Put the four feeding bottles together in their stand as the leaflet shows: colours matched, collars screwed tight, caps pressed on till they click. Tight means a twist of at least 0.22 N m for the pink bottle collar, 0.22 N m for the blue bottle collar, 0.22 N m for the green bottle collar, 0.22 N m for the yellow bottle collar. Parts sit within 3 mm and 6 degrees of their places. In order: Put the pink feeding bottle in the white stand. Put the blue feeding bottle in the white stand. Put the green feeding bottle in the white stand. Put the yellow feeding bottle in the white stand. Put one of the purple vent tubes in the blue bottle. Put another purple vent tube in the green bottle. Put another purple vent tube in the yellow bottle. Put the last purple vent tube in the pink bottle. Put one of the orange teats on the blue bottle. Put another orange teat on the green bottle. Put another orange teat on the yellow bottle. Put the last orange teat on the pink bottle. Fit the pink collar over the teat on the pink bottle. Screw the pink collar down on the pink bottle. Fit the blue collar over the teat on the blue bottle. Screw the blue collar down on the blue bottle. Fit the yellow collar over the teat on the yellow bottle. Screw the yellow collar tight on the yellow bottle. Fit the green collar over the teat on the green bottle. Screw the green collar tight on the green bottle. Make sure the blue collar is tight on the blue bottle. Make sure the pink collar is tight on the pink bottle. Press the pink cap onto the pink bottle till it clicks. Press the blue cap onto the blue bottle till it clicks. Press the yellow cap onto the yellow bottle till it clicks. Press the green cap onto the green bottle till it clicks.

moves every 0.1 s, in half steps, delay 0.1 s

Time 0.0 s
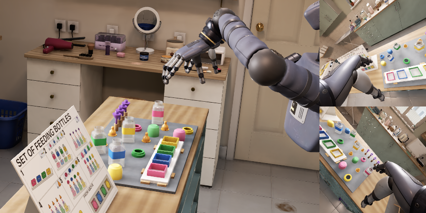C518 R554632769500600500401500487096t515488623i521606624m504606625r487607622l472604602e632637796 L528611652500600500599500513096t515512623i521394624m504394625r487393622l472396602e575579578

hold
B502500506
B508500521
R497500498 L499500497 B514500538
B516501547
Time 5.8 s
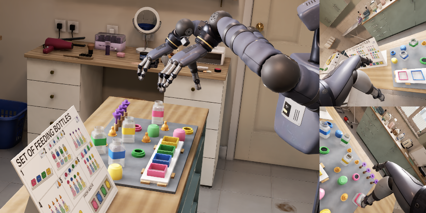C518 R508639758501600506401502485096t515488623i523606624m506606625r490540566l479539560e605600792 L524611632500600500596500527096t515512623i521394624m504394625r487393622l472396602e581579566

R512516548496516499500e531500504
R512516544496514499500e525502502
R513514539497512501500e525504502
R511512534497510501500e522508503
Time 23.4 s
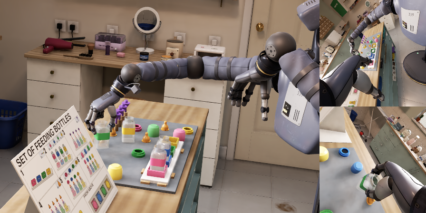C518 R466669689499600501411500454043t515517624i524575625m506575625r490540559l479540554e547623757 L572611589500600500536500407096t515512623i521394624m504394625r487393622l472396602e627608523

R601490499499452497500
R604498499501450498500
R604498499501450498500r499501499l500501499
R604496499499450497500
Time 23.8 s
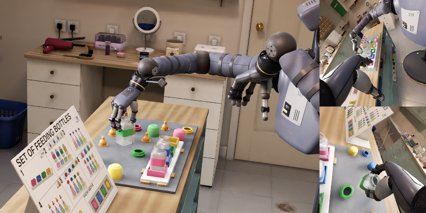C518 R488667688499600501433500426043t515517624i524575625m506575625r490541557l479541552e556623768 L572611589500600500536500407096t515512623i521394624m504394625r487393622l472396602e627607523

R605498497499450497500
R602498497498450499500r500502499l500500499
R599500498499452497500e532490528
R580500498499462497500
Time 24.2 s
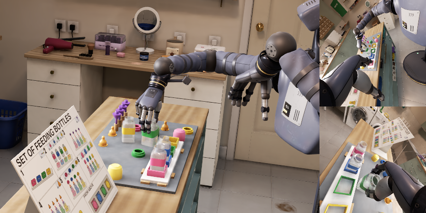C518 R510666688499600500464500407043t515517624i524575625m506575625r490543556l478541551e564622776 L572611589500600500536500407096t515512623i521394624m504394625r487393622l472396602e627607523

R556498498499472497500
R529500500499484497500
hold
hold
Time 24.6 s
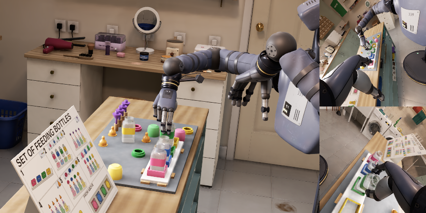C518 R520666688500600500481500402043t515517624i524575625m506575625r490543556l478541551e566621778 L572611589500600500536500407096t515512623i521394624m504394625r487393622l472396602e627607523

hold
R501516498
R501530498
R500536500
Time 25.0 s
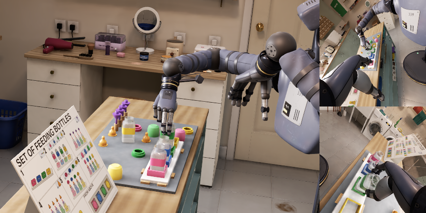C518 R521669687500600500481500402043t515517624i524575625m506575625r490543556l478541551e566622777 L572611589500600500536500407096t515512623i521394624m504394625r487393622l472396602e627607523

R500532500
R500520500
hold
hold
